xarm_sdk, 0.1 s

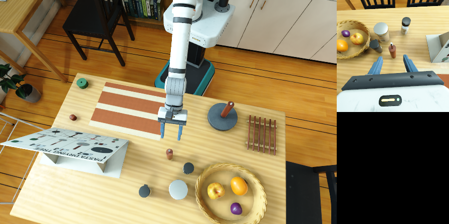R 749 277 954, 59 24 -77, 37 -93 0, 58. Base. Camera 924 383 1719, -32 -20 -93, -50 87 -2
arm.set_servo_cartesian([748.9, 276.7, 953.9, -180.0, -39.5, 22.0])
arm.set_gripper_position(452)
base.move(0.0, 0.0, 0.0)

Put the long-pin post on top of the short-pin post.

arm.set_servo_cartesian([750.4, 277.3, 951.6, -180.0, -39.5, 22.0])
